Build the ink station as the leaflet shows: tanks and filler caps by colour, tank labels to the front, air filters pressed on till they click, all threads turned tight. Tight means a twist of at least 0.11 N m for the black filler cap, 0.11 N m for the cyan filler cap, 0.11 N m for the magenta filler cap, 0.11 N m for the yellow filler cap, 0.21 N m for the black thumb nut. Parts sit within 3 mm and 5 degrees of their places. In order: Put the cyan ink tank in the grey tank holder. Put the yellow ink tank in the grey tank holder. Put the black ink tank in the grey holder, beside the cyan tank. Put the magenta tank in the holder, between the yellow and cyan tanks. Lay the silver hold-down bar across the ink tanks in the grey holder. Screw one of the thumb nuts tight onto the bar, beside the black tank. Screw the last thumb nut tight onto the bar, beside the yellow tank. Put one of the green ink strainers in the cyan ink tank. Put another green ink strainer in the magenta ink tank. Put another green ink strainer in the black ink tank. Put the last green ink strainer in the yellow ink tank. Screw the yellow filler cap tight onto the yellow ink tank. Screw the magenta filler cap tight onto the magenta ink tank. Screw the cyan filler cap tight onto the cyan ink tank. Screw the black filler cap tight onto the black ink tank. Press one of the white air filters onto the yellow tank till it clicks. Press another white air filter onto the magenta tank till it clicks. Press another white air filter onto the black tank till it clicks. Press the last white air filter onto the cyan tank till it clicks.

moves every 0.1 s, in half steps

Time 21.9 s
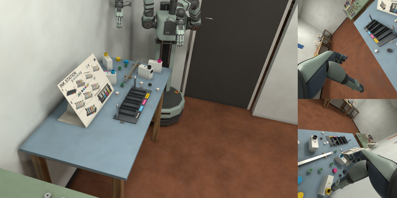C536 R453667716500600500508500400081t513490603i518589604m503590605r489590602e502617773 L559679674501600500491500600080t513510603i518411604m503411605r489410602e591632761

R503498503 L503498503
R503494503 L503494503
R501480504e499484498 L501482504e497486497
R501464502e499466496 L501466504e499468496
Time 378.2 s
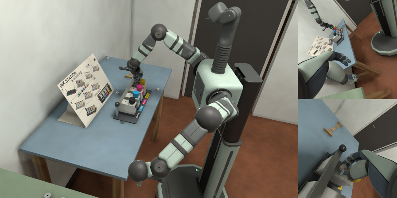C536 R491728619499600501543500590016t513525605i520553605m505554605r492536547e521626584 L504710407501600500510500400038t513486605i520435605m505435605r492466556e559631414

Ri500501500
Rt500500499i500501500m500501500
Rt500498500i500503500m500503500
Rt500493500i500506500m500507500r500499502
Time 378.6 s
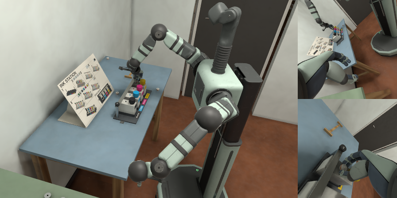C536 R491728619499600501543500590020t513524604i520556605m505557606r492536547e521626584 L504710407501600500510500400038t513486605i520435605m505435605r492466556e559631414

R503496503i500506500r500499504
R505486502500502500500m500503500r500499504
R515470505500510500500t500499500i500501500r500499505
R530452512500522500500t500497500i500503500m500502500r500499504
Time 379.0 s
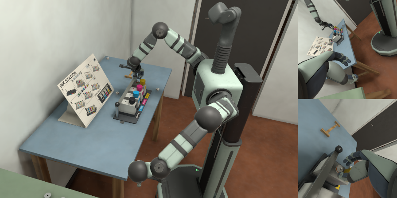C536 R493723620499600501548500588030t513518604i520560605m505561606r492535552e522623584 L504710407501600500510500400038t513486605i520435605m505435605r492466556e559631414

R549444523498536501500t500496500i500504500m500503500r500499504
R569450530498550501500
R581474534500562500500t500498500
R586510537500566500500
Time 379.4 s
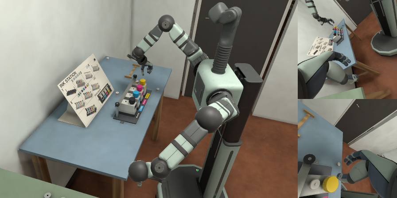C536 R509715626499600500579501562037t513515604i520564605m505564606r492534555e530616593 L505710407501600500510500400038t513486605i520435605m505435605r492466556e559631414

R586544537499566498500
R583572536499564498500
R576582532500558500500
R563578526500546500500
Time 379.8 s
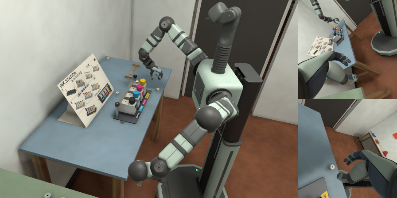C536 R526731633499600500598500520037t513515604i520564605m505564606r492534555e533625612 L504710407501600500510500400038t513486605i520435605m505435605r492466556e559632414

R542562517500530500500
R522540507500516500500
R509520501
R504508501
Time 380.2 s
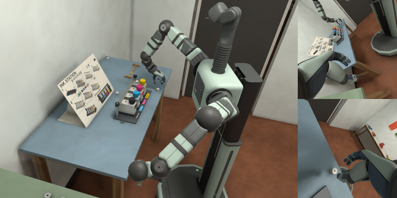C536 R530739635500600500600500509037t513515604i520564605m505564606r492534555e533632620 L504710407501600500510500400038t513486605i520435605m505435605r492466556e559632414

R502502499500500500500
hold
hold
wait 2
R500498500
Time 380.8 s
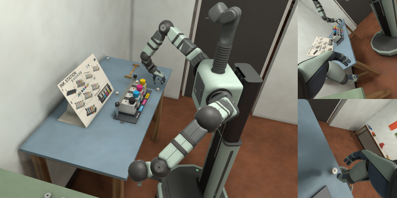C536 R530740635500600500600500509037t513515604i520564605m505564606r492534555e533632620 L504710407501600500510500400038t513486605i520435605m505435605r492466556e559632414

hold
R502498499
hold
hold
R503510501
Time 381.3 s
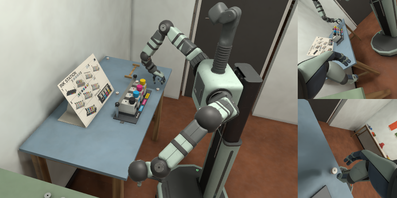C536 R530740635500600500600500509037t513515604i520564605m505564606r492534555e533632619 L504710407501600500510500400038t513486605i520435605m505435605r492466556e559632414

R503522501
R503536501
R503546501t500502500i500498500m500498500
R503544501t500506500i500494500m500494500
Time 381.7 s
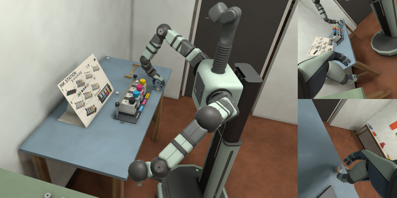C536 R530748635500600500600500509036t513515604i520564605m505563606r492534555e530638620 L504710407501600500510500400038t513486605i520435605m505435605r492466556e559632414

R502532499t500509500i500491500m500491500
R502520499501500502500t500511500i500489500m500489500
R502512499t500507500i499494500m500494500
Ri499494500m500495500
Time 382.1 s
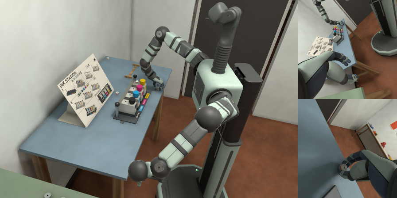C536 R530752635500600501600500509017t513524605i520554606m505554606r492534555e528643620 L504710407501600500510500400038t513486605i520435605m505435605r492466556e559632414

Rt500501499i499498499m500498499
Rt501508498i499495499m500495498r500500499
Rt501515495i499493497m500493496r500500497
Rt501516495i499492498m500493497
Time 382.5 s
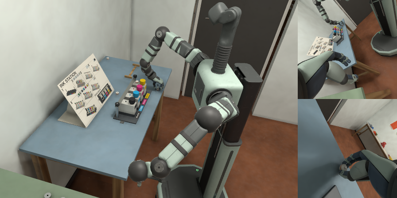C536 R530752635500600501600500509014t513525604i520552605m505552605r492534553e528643620 L504710407501600500510500400038t513486605i520435605m505435605r492466556e559632414

Rt501517494i499491497m499492497
Rr500500498
Rt501516495r500500498
R503498501m500492497r500500498
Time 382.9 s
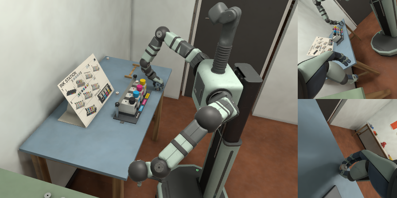C536 R530752635500600501600500509014t512526604i520552605m505552605r492534551e528643620 L504710407501600500510500400038t513486605i520435605m505435605r492466556e559632414

R503490501
R503476501r500500498
R502454499
R499434498
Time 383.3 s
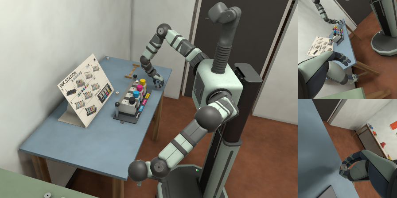C536 R530745635499600501600501509014t512526604i520552605m505552605r492534549e530638620 L504710407501600500510500400038t513486605i520435605m505435605r492466556e559632414

R493420492500494500500t502516495r500501498
R481410483500484500500
R463406469500472500500
R445406454500460500500
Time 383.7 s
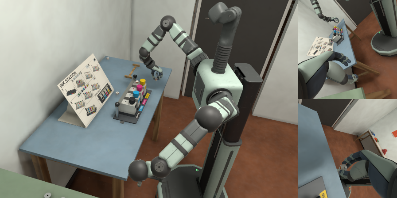C536 R523725630499600500597501525014t513526604i520552605m505552605r492535547e534623613 L504710407501600500510500400038t513486605i520435605m505435605r492466556e559632414

R431412444499450498500r500501499
R424420436499446498500
R418438434500442500500
R417464435500440500500
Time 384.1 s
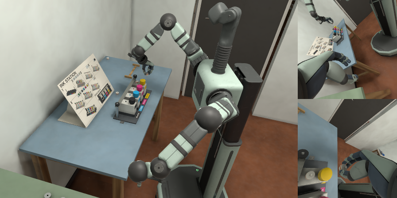C536 R505709615499600500578501563014t513526604i520552605m505552605r492536546e532613591 L504710407501600500510500400038t513486605i520435605m505435605r492466556e559632414

R419502436500440500500
R422536439500444500500
R435558451500454500500
R455564465499466503500
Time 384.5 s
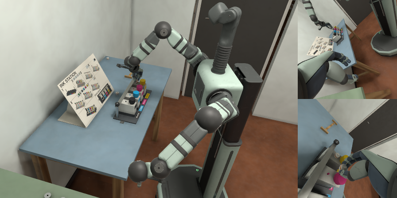C536 R491716604500600501551499586014t513526604i520552605m505552605r492536546e525619575 L504710407501600500510500400038t513486605i520435605m505435605r492466556e559631414

R476550481499480503500
R492530495
R501512502
hold
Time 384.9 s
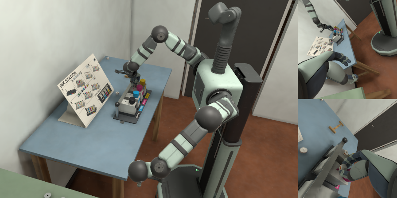C536 R487723601499600500543500590014t513526604i520552605m505552605r492536546e521624573 L504710407501600500510500400038t513486605i520435605m505435605r492466556e559631414

R503500501
R503500501500498500500
hold
hold
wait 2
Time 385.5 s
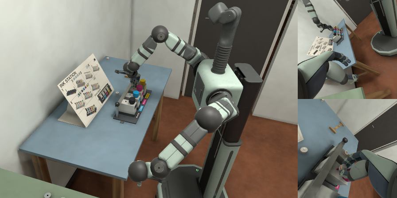C536 R487724601499600501542500591014t513526604i520552605m505552605r492536546e522624573 L504710407501600500510500400038t513486605i520435605m505435605r492466556e559631414

hold
R502500506
hold
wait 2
R503502501
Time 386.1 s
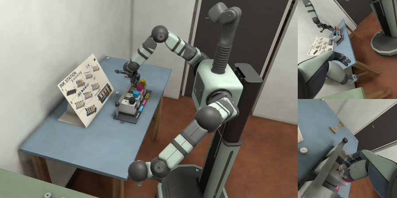C536 R487724601499600501542500591014t513526604i520552605m505552605r492536546e521624573 L504710407501600500510500400038t513486605i520435605m505435605r492466556e559631414

R503506501
R503512501
R503518501
R503516501
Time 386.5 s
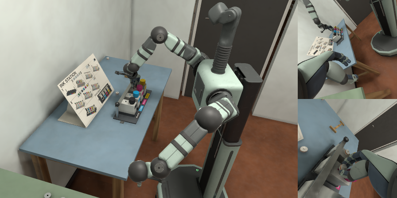C536 R487726601499600501542500591014t513526604i520552605m505552605r492536546e520626573 L504710407501600500510500400038t513486605i520435605m505435605r492466556e559631414

R501512502
R501508502
R503504501
hold
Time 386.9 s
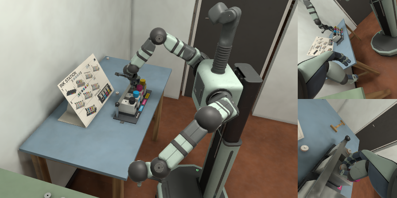C536 R487728601499600501542500591014t513526604i520552605m505552605r492536546e520627573 L504710407501600500510500400038t513486605i520435605m505435605r492466556e559631414

hold
hold
R501504504t502520493i498489497m500490496
R501508504t502521492i498489496
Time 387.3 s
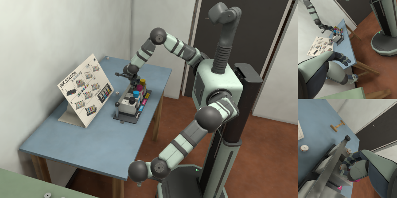C536 R487728601499600501542500591014t513526604i520552605m505551605r492536546e519627573 L504710407501600500510500400038t513486605i520435605m505435605r492466556e559631414

R503510501t502522492i498488496m499489496
R503512501t502521492
R501514502
R503516501497500499500
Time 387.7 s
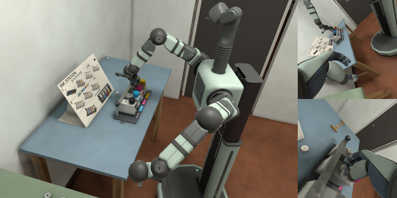C536 R487729601498600501542500591013t512526604i520552605m504551605r492536546e519628573 L505710407501600500510500400038t513486605i520435605m505435605r492466556e559631414

R503514501t503520493i498490496m501491496
hold
R503508501
R503502501
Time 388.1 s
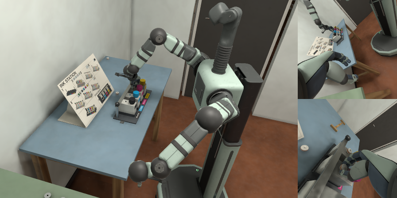C536 R487729601499600500542500591013t513526604i520552605m506551605r492536546e519628574 L505710407501600500510500400038t513486605i520435605m505435605r492466556e559632414

R503498501
R503494501t502521492i498489496m499490496
R503492501
R503492501
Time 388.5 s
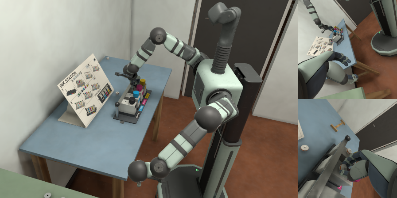C536 R487728601499600500542500591013t513526604i520552605m505551605r492536546e520627574 L504710407501600500510500400038t513486605i520435605m505435605r492466556e559631414

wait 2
R503496501t501511497i499494499m500495498
R503498501t500501500i500499500m500499500
Rt500499500i500501500m500501500
hold
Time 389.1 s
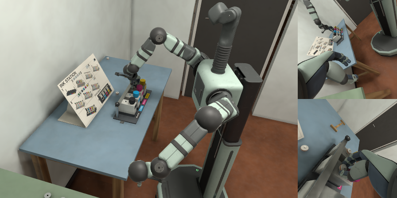C536 R487728601499600500542500591017t513524604i520553606m505553606r492536546e520627574 L504710407501600500510500400038t513486605i520435605m505435605r492466556e559631414

Rt500500499i500501499m500501499
Rt500499500i500501500m500501500
Rt500495500i500505500m500505500
R503498503t500494500i500507500m500508500r500499504
R503490503i500505500m500506500r500497505
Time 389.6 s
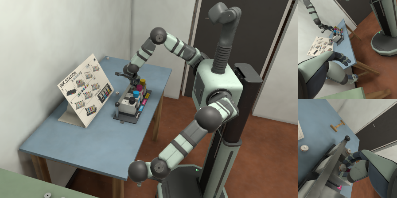C536 R487728601499600500542500591027t512519604i520559605m505559606r492535548e520627574 L504710407501600500510500400038t513486605i520435605m505435605r492466556e559631414

R502476499t500500501i500501500m500501500r500497506
R503456490500498500500t500498500i500502500m500502499r500499505
R506440476500494500500t500496500i500504500m500504499r500501504
R511430455500486500500t500496500m500505500r500501503
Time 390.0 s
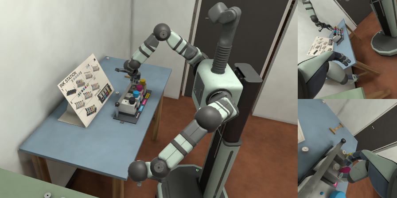C536 R487717597499600500539501592034t512516604i520562605m505562605r492534554e524621572 L504710407501600500510500400038t513486605i520435605m505435605r492466556e559631414

R513430436500482500500
R515444418500478500500
R515464407500474500500
R516482405500472500500
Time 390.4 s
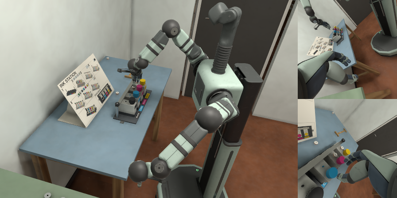C536 R490706577498600500521500598037t512514605i520564605m505564605r492534555e534612562 L504710407501600500510500400038t513486605i520435605m505435605r492466556e559631414

R517494402499472498500
R517498400499472498500
R516500403500474500500e510510458
R516500415498476501500e497514475
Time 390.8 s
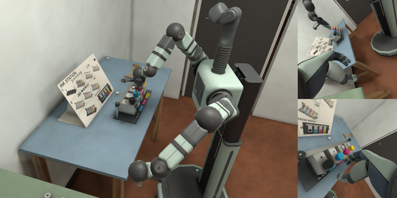C536 R494706555499600500501500600037t512514605i520564605m505564605r492534555e539611551 L504710407501600500510500400038t513486605i520435605m505435605r492466556e559631414

R513500431498480501500e494514483
R509500454498488501500e493514486
R506500475500492500500e494510489
Re497506492
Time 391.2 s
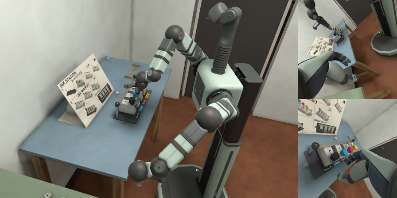C536 R495706546499600500491500600037t512514605i520564605m505564605r492534555e538613548 L504710407501600500510500400038t513486605i520435605m505435605r492466556e559631414

hold
hold
hold
Re491506505
Re480512514
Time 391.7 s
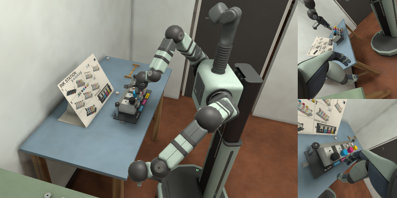C536 R495706546499600500491500600037t512514605i520564605m505564605r492534555e537614549 L504710407501600500510500400038t513486605i520435605m505435605r492466556e559631414

R503500501e473518518
Re475516518
hold
hold
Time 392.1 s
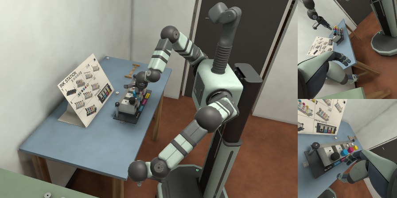C536 R495706546499600500492500600037t512514605i520564605m505564605r492534555e533616553 L504710407501600500510500400038t513486605i520435605m505435605r492466556e559631414

R503498501
hold
hold
hold
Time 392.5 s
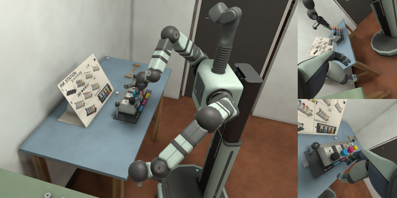C536 R495706546499600500492500600037t512514605i520564605m505564605r492534555e533616552 L504710407501600500510500400038t513486605i520435605m505435605r492466556e559631414

B503494500
B507484500
B511473500
R498502511497500499500 B515463500
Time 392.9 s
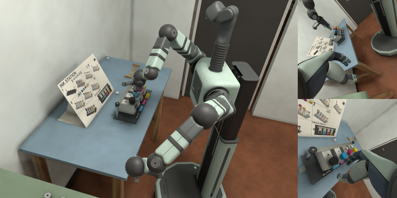C536 R492705551499600500491500600037t512514605i520564605m505564605r492534555e529616559 L502711412501600500510500400038t513486605i520435605m505435605r492466556e556631420

R498502511 B519455500
R500500506 B522449499
B524445499
B525442500
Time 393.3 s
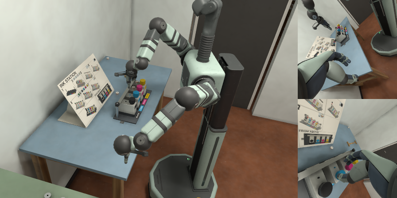C536 R478706576499600499492501600037t512514605i520564605m505564605r492534555e518616580 L487710438501600500510500400038t513486605i520435605m505435605r492466556e544631441

B526441500
B525443499
B523446499
B521450500
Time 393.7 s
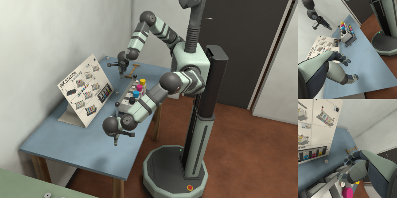C536 R466706598499600499492501600037t512514605i520564605m505564605r492534555e504616604 L475710459501600500510499400038t513486605i520435605m505435605r492466556e531631465

B518458500
B514467500
B510476500
B506486500
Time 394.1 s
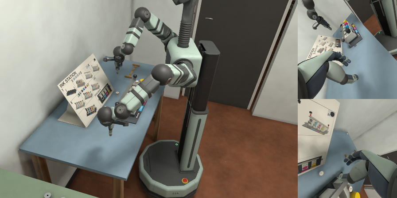C536 R458706613499600499492501600037t512514605i520564605m505564605r492534555e497616619 L468710474501600499510499400038t513486605i520435605m505435605r492466556e523631480

hold
hold
hold
hold
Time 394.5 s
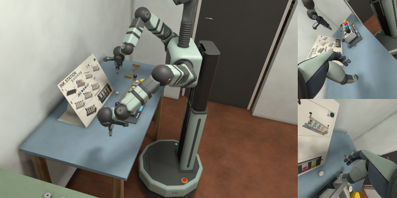C536 R459706612499600500492500600037t512514605i520564605m505564605r492534555e496616620 L468711474501600500510500400038t513486605i520435605m505435605r492466556e522631481

hold
hold
hold
hold
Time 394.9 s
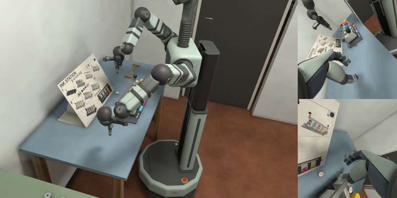C536 R458706613499600499492501600037t512514605i520564605m505564605r492534555e496616620 L467710475501600500510500400038t513486605i520435605m505435605r492466556e522631481

hold
hold
R500508506
R500518511e495508493
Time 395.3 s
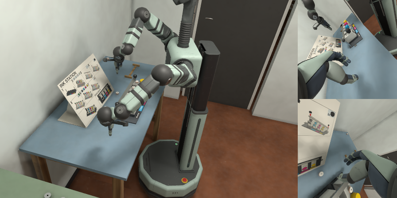C536 R458707613499600499492501600037t512514605i520564605m505564605r492534555e495616620 L467710474501600500510500400038t513486605i520435605m505435605r492466556e522631481

R501532508
R501546504
R501562504
R501574504
